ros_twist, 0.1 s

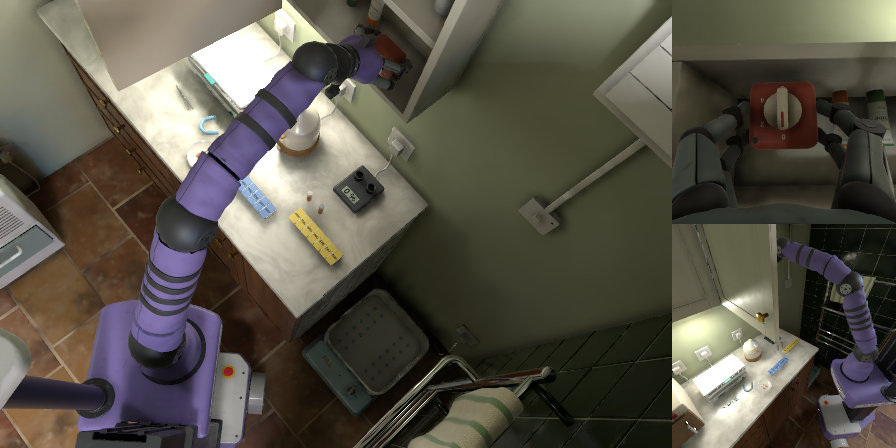R 620 -410 553, 58 -58 -57, 70 71 -1, 69, tips 18 -43 146, 18 42 146, -18 42 146, -18 -43 146. Camera -68 -240 1460, 33 -9 -94, 6 -99 12

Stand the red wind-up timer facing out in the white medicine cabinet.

twist: {linear: {x: 0.071, y: -0.065, z: -0.026}, angular: {x: 0.00, y: 0.00, z: 0.00}}
gripper: {position: 0.054}
thumb: {thumb_x: 0.000, thumb_y: 0.000, thumb_z: 0.000}
index: {index_x: 0.000, index_y: 0.000, index_z: 0.000}
middle: {middle_x: 0.000, middle_y: 0.000, middle_z: 0.000}
ring: {ring_x: 0.000, ring_y: 0.000, ring_z: 0.000}
